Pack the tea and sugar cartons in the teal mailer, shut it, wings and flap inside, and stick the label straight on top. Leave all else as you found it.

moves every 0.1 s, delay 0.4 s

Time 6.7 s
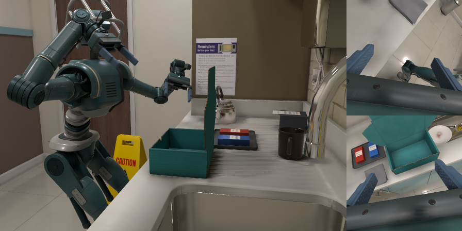C512 R464511500571566474463504407110e392528472 L505553609496566425406471479110e482563704

hold
R500498500 L500498500
R500493500e500493500 L500493500e500493500
R500486500e501486500 L500486500e500485500
R500479500e500480500 L500479500e500479500
R500475500e498474501 L500475500e502477499
R500474500e497473501 L500474500e502477499
R500477500e499476500 L500476500e501478500
R500479500e500479500 L500479500e500479500
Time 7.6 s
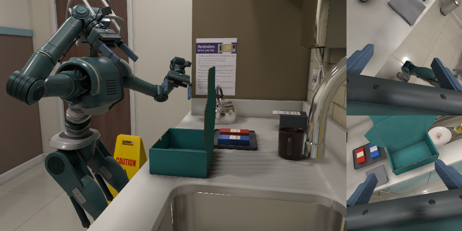C512 R464505500571566474463504407110e392522472 L505547609496566425406471479110e482558704

R500480500e500480500 L500480500e500480500
R500480500e500480500 L500481500e499480500
R500479500e500479500 L500480500e500479500
R500479500e501479500 L500479500e500479500
R500480500e501479500 L500479500e500479500
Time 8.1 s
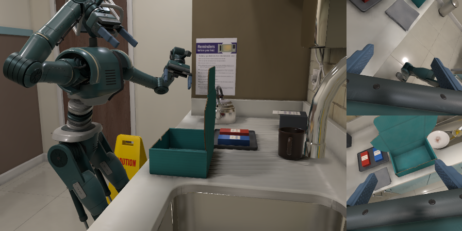C512 R464493500571566474463504407110e391510473 L505535609496566425406471479110e483546703

R500479500e500479500 L500479500e500479500
R500479500e500480500 L500480500e500479500
R500482500e501482500 L500482500e499481500
R500486500e504487499 L500486500e497483501
R500492500e504494499 L500492500e497489501
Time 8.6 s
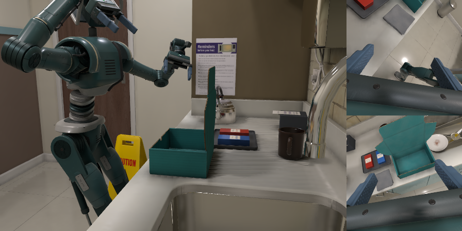C512 R464482500571566474463504407110e391499473 L505524609496566425406471479110e483535703

hold
L500500500
hold
hold
hold
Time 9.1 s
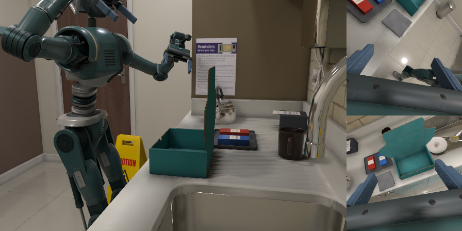C512 R464477500571566475463504407110e393494472 L505518609496566425406471479110e482529704

B500499500
B501495499
R500500500 B503491498
B504486497
B505482496
B506478495
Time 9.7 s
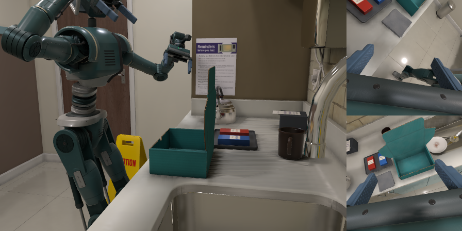C512 R464476500571566474463503407110e392494472 L505518609496566425406471479110e482529703

B507474494
B507471494
B508468493
B509466493
B510464492
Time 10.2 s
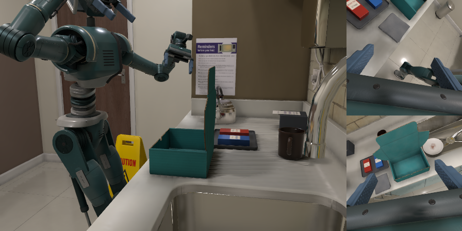C512 R463476489571566473462503408110e391493462 L506518597495566425406471481110e485529692

B510462492
B510461491
B510460491
B510460491
B511461492
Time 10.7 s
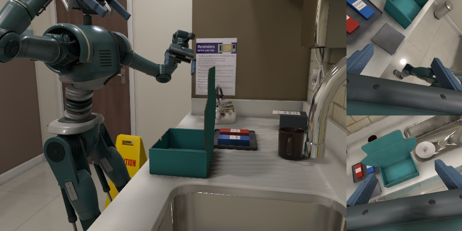C512 R461476468570566471459503409110e388493443 L507518575493566425406471483110e488529671

B510462492
B510463492
B509465492
B509468493
B508470494
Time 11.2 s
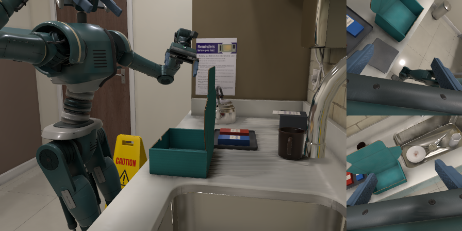C512 R458476445569566469456504410110e385493423 L508518551491566425405471486110e492529647

B507474495
B506477495
B505481496
B504486497
B502490498
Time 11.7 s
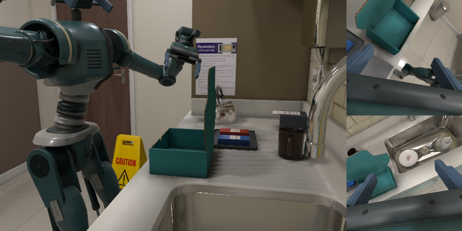C512 R455476427568566468454504411110e381493406 L507518531489566426405471489110e494529628

B501494498
hold
hold
hold
hold
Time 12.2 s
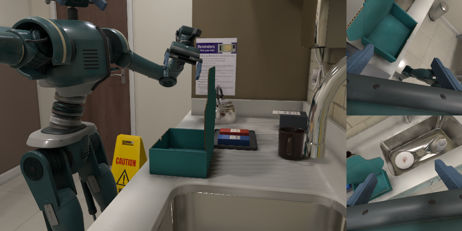C512 R454476419568566467453504412110e380493399 L507518523488566426405471490110e494529619

hold
R503503501505497500460 L506505502501496500472
R508506504511494501460 L514512506503492500500
R513510508520489502460 L525521511505486499500
R518512511528484502460 L535528514507481499500
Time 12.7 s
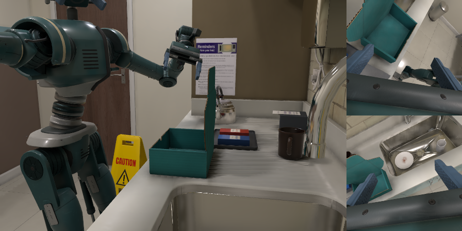C512 R453476419568566467453504412110e380493399 L507518523488566426405471490110e494529619

R520514512533481502460 L540532517508477499500
R521513513535480503460 L542535518509475499500
R520512513536480503460 L543536520509474499500
R519511513535481502463 L542535520509475499500
R519510512535480502500 L542535521509475499500
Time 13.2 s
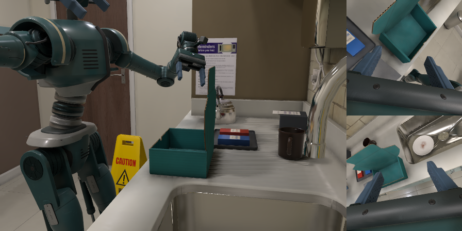C512 R460482423568572509472538412074e384503398 L521529528508573432411474462082e491529624

R519509510535480502500 L542535521509475498500
R518508509536481503500e525526504 L542535521509474498500
R518508508535481503500e533534508 L541534521509475499500
R520508507533483506500e536532510 L539533520509476499500
R523511507530486510500e535527512 L535530519509478499500
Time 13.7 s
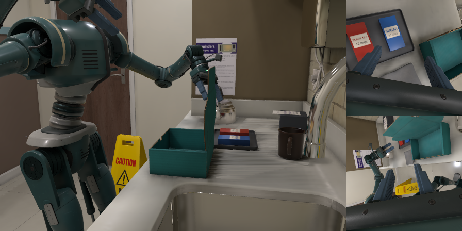C512 R470487430550548572496585447029e391514399 L543548539536581455437485423082e489531625

R527515506524492519500e529518510 L526522514506483499500
R532519506518496528500 L518514510504488499500
R536523506512499536500 L509508505502494499500
R537524506510500538500
R538525506509500540500
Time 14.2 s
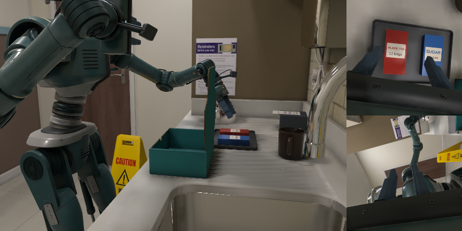C512 R482493434524503597487599500028e408529404 L562563548550585484473498404082e492534617

R538525506509500539500
R539526506508501540500
R539526506508501540500
R538524506508500538500
R534522505508500535500
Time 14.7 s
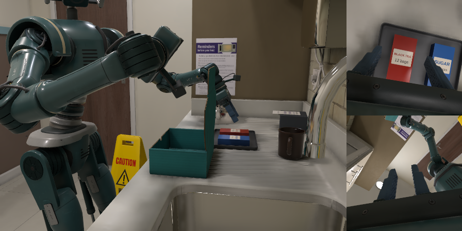C512 R501505437521499598428567516028e421528406 L564565549551585488478500403082e493535615

R526518504506500528500
R517511503504501518500
R508505502502501508500
R503502500
R500500499500500500500
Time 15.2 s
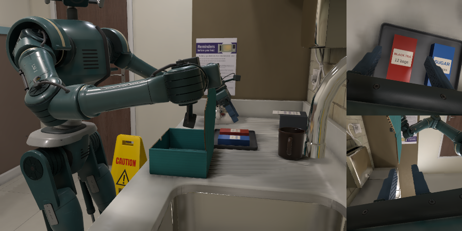C512 R519517440521500598403508521028e437525412 L564565550551585488478500403082e493535615

R500500500
L500501500
L500506499
L500513499
L500521498
L500527498
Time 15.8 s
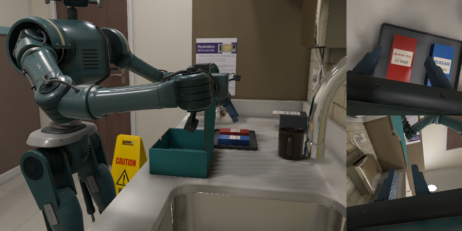C512 R521519441522500598402500522028e439525413 L564565549551585488478500403082e493535615

L500528498
L500524499
L500517500
L500511500
L500505500
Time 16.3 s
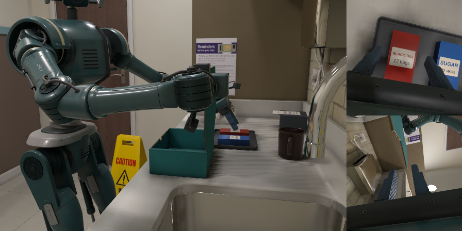C512 R521519441522500598402500522028e439525413 L564576549551585488478500403082e491539614

hold
hold
L500500500500500500466
hold
hold
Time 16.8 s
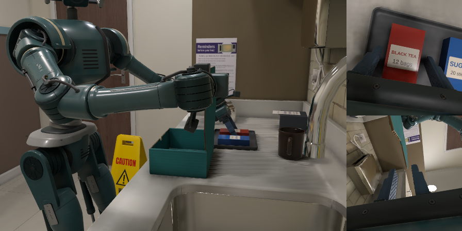C512 R521519441522500598402500522028e439525413 L564582548551585488478500403082e490541614

hold
hold
hold
hold
hold
L500494500
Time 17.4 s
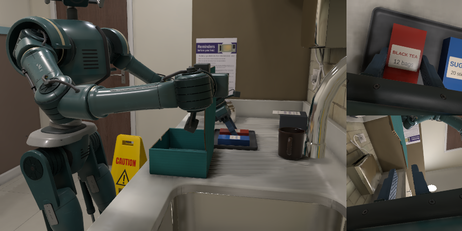C512 R521519441522500598402500522028e439525413 L564582548551585488478500403057e490541614

L500486500500500500490
L498476500
L495470498
L484469494
L471474489
L458481485
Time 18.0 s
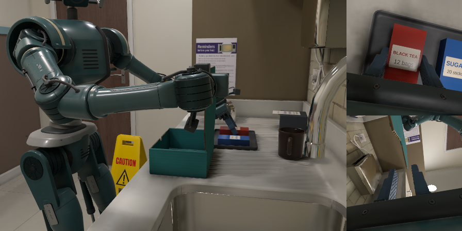C512 R521519441522500598402500522028e439525413 L564577548551585488478500403056e491539614

L449487482
L444490480
L444490479e501505492
L448491475e511494487
L455492469e520486479
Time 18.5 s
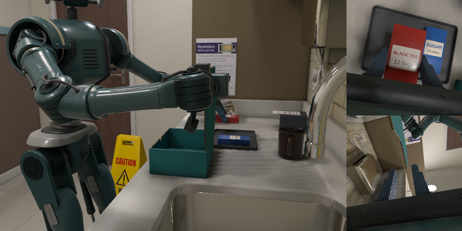C512 R521519441522500598402500522028e439525413 L547564543551585488478500403055e491538616

L466495459e525482465
L476498450e527479454
L483500443e527473446
L487501441e524466442
L489500441e516468441
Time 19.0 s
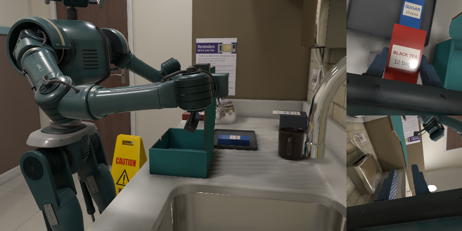C512 R521519441522500598402500522028e439525413 L523560528551585488478500403055e497535607

L489500442e506478441
L488501440e499482439
L488501440500500500500e493486441
L489500442
L489500447
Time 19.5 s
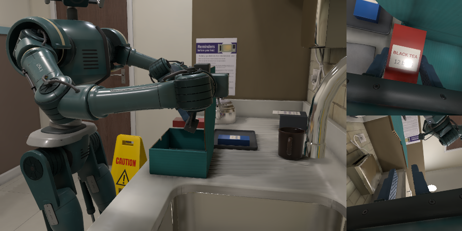C512 R521519441522500598402500522028e439525413 L515560498551585489478500402055e506521577

L492500460
L495500472
L498500487
hold
hold
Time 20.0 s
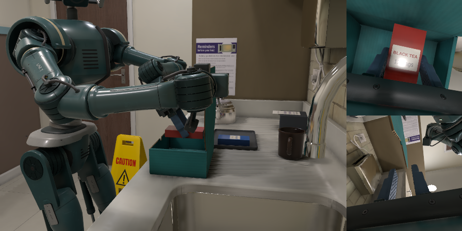C512 R521519441522500598402500522028e439525413 L509561471551585490478501402055e500516550

L500500500
hold
L500503499
L501508499
L502517499
L503525499
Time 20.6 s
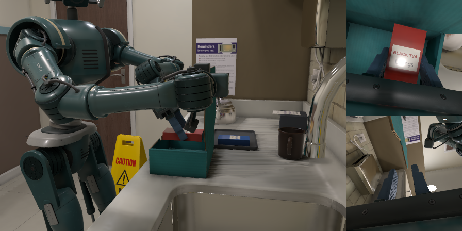C512 R521519441522500598402500522028e439525413 L509561468551585489478500402055e498516547

L504530499
L504530499
L503527500
L502523500
L501517500
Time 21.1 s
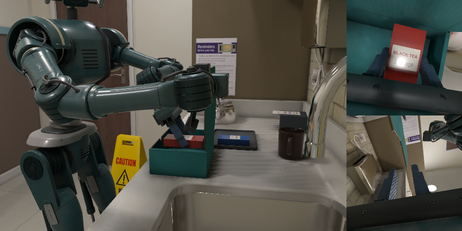C512 R521519441522500598402500522028e439525413 L510569467551585489478501402055e497521547

L501511500
L500506500500500500516
hold
hold
hold
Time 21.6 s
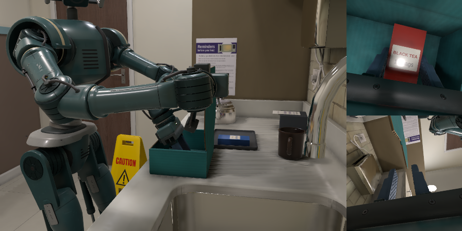C512 R521519441522500598402500522028e439525413 L511581467551585489478500402055e495525547

hold
hold
hold
hold
L500493500
